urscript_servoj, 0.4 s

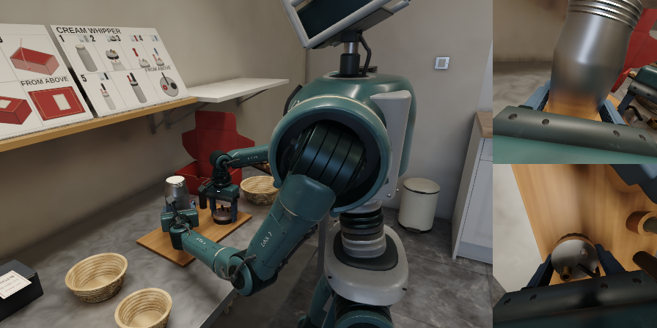R joints 33 43 -51 102 -128 92 -33, 416 -232 29, 0 -1 -100, 98 -22 0, 74. L joints 24 -8 -32 58 -80 26 -96, 548 -156 81, 52 -85 -9, -85 -52 1, 78. Torso joints 478. Base. Camera 25 696 598, 29 -89 -35, -95 -30 -3
servoj([0.5823, 0.7556, -0.8985, 1.7811, -2.2384, 1.5993, -0.5779]) # right
rq_move(82) # right
servoj([0.4119, -0.1407, -0.5652, 1.0169, -1.4050, 0.4608, -1.6711]) # left
rq_move(75) # left
set_torso([0.478])
set_base([0.000, 0.000, 0.0000])

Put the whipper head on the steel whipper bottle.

servoj([0.6597, 0.7884, -0.8520, 1.8859, -2.1451, 1.7317, -0.5312]) # right
rq_move(96) # right
servoj([0.4108, -0.1405, -0.5672, 1.0192, -1.4066, 0.4607, -1.6690]) # left
rq_move(108) # left
